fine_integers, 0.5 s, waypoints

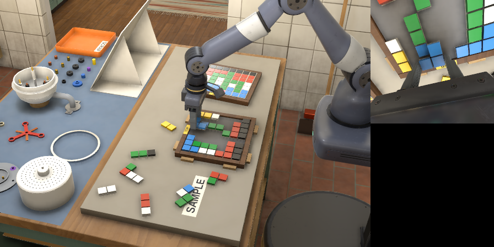R 559 173 67, 0 0 -100, 0 100 0, 51. Base. Camera 261 1429 1035, 20 -77 -61, -97 -26 0
55887,17275,6668,65,31408,-12,5131,0,0,0

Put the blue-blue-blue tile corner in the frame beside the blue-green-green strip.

55834,17396,6388,-3,31382,24,4763,-19,3,2
